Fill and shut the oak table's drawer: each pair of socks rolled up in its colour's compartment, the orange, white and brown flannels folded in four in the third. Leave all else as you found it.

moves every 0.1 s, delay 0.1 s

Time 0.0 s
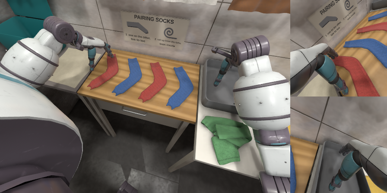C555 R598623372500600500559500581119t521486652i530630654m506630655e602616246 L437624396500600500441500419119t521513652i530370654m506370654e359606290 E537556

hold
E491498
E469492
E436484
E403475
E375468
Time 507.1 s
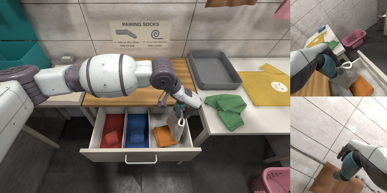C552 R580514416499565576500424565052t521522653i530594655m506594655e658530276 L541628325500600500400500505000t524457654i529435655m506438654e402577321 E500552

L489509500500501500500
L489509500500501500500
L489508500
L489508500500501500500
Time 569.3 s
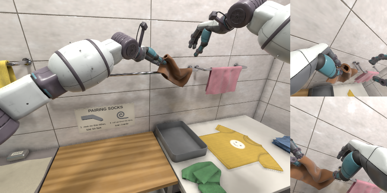C521 R564503428476585548494450586052t522522653i530594655m506594654e645527303 L524519424584550523524503403001t522456654i530435655m506436654e408537310 E485522

L511490483499508511500e506478500
L511492484499508512500e506478499
L511491483499508512500e508478500
L511493483499508512500e509480500
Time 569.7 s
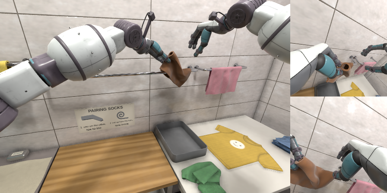C521 R564504428477585548494450586052t522522653i530594655m506594654e645527303 L529516416576563513513505401001t522457654i530435655m506436654e410528310 E485522

L509491483500508511500
L508494483500508511500
L505499482500508511500
R500500500 L503501482500508511500
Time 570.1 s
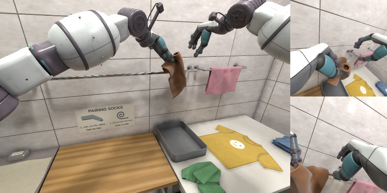C521 R564504428476585548494450586052t522522653i530594655m506594654e645528303 L531515410568573506502506400001t522457654i530435655m506436654e413522310 E485522

L500503482500509511500
L500504481500509511500
L499504481501509511500
L500504480501509511500
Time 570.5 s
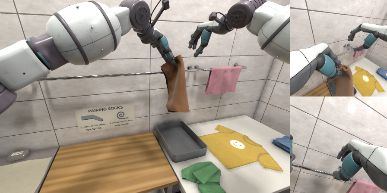C521 R564504428476585548494450586052t522522653i530594655m506594654e645528303 L530517401555583499489506401001t522457654i530435655m506436654e413519309 E485522

L500505480500510511500e500491498
L500505481500510511500e501490497
L498505482501509510500
L497507481501509509500
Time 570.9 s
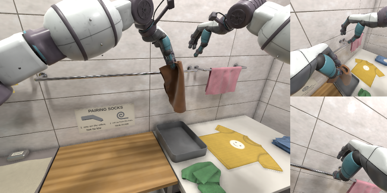C521 R564504428476585548494450586052t522522653i530594655m506594654e645528303 L529520393542591494474505403000t522457654i530435655m506436654e412516308 E485522

L495507480501510508500
L493509480501510507500
L490510481502510507500
L490509483502510506500
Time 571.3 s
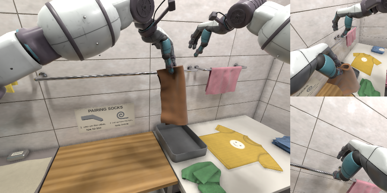C521 R564504428476585548494450586052t522522653i530594655m506594654e645528303 L526523384530595491461504408000t522457654i530435655m506436654e409517307 E485522

L494506489501507504500
hold
hold
L501500500
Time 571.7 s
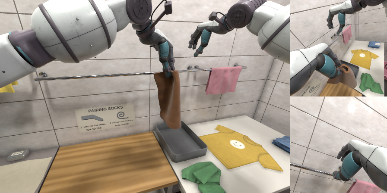C521 R564504428476585548494450586052t522522653i530594655m506594654e645528303 L524525382526596491455504411000t522457654i530435655m506437654e407518307 E485522

hold
hold
hold
hold
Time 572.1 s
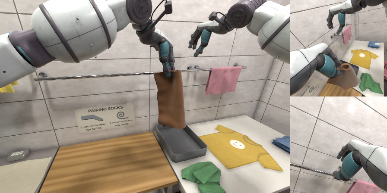C521 R564504428476585548494450586052t522522653i530594655m506594654e645528303 L525525382526596491455504411000t522457654i530435655m506437654e407518307 E485522

L496504492501504502500
L492509484502508504500e488502496
L489511481503511506500e486502494
L489510480503511506500
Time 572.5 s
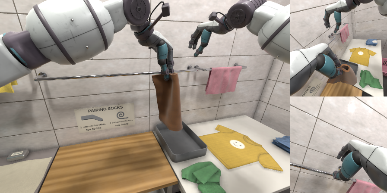C521 R564504428476585548494450586052t522522653i530594655m506594654e645528303 L522528376521597491447504416000t522457654i530435655m506437654e403518305 E485522

L490511480502511506500
L491512480502510506500
L490511481502510506500
L490511481502510506500
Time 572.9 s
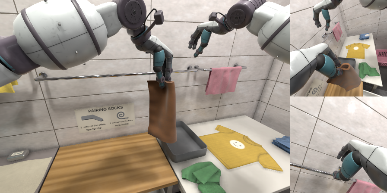C521 R564504428476585548494450586052t522522653i530594655m506594654e645528303 L516534367510599493433502426000t522457654i530435655m506437654e398521303 E485522

L490512481502510504500
L490513482501510503500
L489515483500510502500
L490516483500510501500
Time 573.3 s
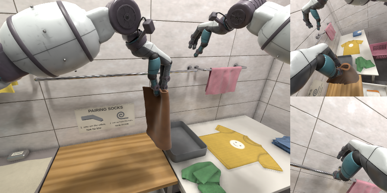C521 R564504428476585548494450586052t522522653i530594655m506594654e645528303 L512538360505600495424500435000t522457654i530435655m506437654e393525301 E485522

L490516484501509501500e483512492
L490516483501509501500
L490515483501509501500
L490516483500509501500
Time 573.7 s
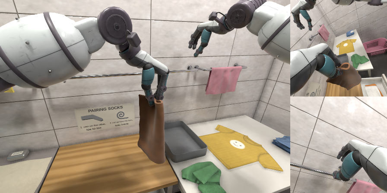C521 R564504428476585548494450586052t522522653i530594655m506594654e645528303 L507546352503600497415501447000t522457654i530435655m506437654e386531298 E485522

L490515483500509501500
L490515483500510501500
L490516483501510501500
L490516484501509500500
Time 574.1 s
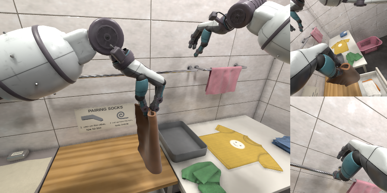C521 R564504428476585548494450586052t522522653i530594655m506594654e645528303 L503552345502600498409501459000t522457654i530435655m506437654e381537295 E485522

L490516483500509500500
L489516483500509501500
L490515483501509501500e488511491
L490514484501509501500e489509491
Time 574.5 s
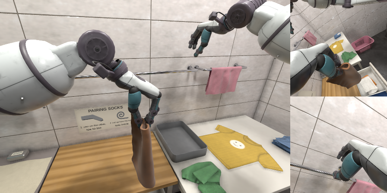C521 R564504428476585548494450586052t522522653i530594655m506594654e645527303 L499559338501600500404501471000t523457654i530435655m506437654e376543292 E485522

L492512487500508501500e491509493
L494509490500505501500
L497505495
L500501498500501500500
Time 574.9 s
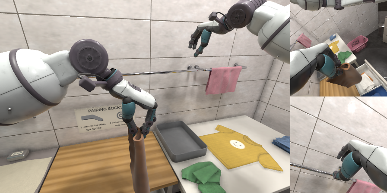C521 R564504428476585548494450586052t522522653i530594655m506594654e645528303 L496562335500600500403500477000t523457654i530435655m506437654e373546289 E485522

L501500500
hold
hold
hold
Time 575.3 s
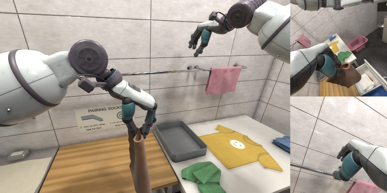C521 R564504428476585548494450586052t522522653i530594655m506594654e645528303 L497562335500600500402500478000t523457654i530435655m506437654e373546289 E485522

hold
hold
L500500500 E503507
E515530
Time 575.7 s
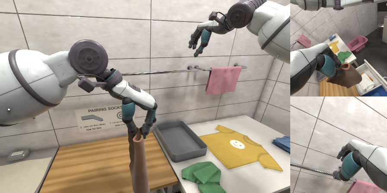C522 R564504428477585548495450586052t522522653i530594655m506594654e645527303 L497562335500600500402500478000t523457654i530435655m506437654e373546290 E485522

E530562
E545590
E550601
E546591
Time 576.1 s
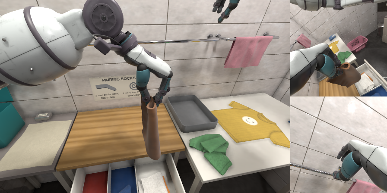C539 R593497419484585551507450586052t522522653i530594655m506594654e655521283 L513556336500600500400500493000t523457654i530435655m506437654e384539310 E494540

E531561
hold
hold
hold
